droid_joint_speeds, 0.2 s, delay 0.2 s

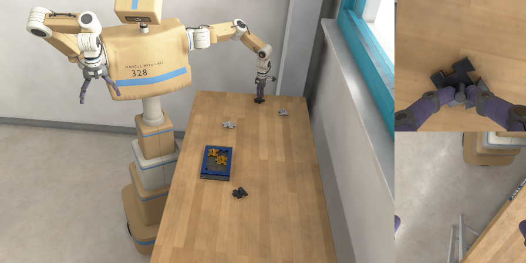R joints -25 146 60 113 -82 52 68, 303 -272 436, 0 0 -100, 0 100 0, 126, tips 0 -74 146, 0 74 147. L joints 100 118 -133 77 -56 3 -144, 12 679 27, 0 0 -100, 96 -27 0, 7, tips 0 13 145, 0 -11 146. Torso joints 630. Base. Camera 1557 -345 1186, -73 29 -62, 37 93 -1

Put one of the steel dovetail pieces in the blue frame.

[0.00, 0.00, 0.00, 0.00, 0.00, 0.00, 0.00, 0.00, 0.000, 0.000, 0.000, 0.000, 0.000, 0.000, 0.03, 0.08, 0.18, 0.04, -0.19, -0.09, -0.07, 1.00, 0.000, 0.000, 0.000, 0.000, 0.000, 0.000, 0.000, 0.000, 0.000, 0.00]
